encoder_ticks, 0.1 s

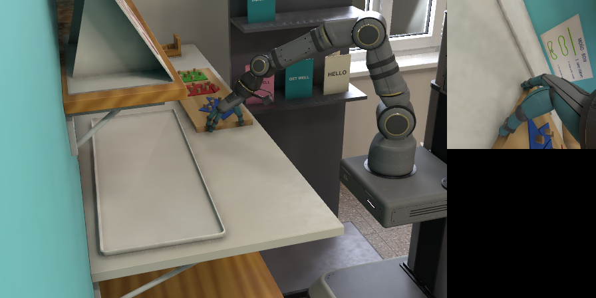R joints 26 13 -5 106 25 25 -58, 498 -221 15, 2 -27 -96, 100 7 0, 81, tips 14 -10 102, 20 89 104, 8 90 105. Torso joints 370. Base. Camera 905 1350 736, -22 -87 -44, -97 26 -3
2343,2196,1996,3250,2331,2327,1383,81,14,-10,102,20,89,104,8,90,105,370,0,0,2048

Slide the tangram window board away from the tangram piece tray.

2351,2202,1995,3243,2336,2326,1376,80,10,-11,101,20,89,104,2,90,105,370,0,0,2048
